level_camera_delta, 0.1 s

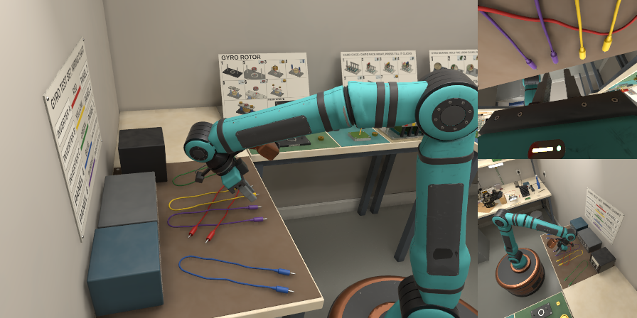R 59 605 817, 60 79 10, -16 0 99, 26. Base. Camera 663, 2 51 86, 100 -4 0

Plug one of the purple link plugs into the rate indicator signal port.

R501503500500501500500 B500500500
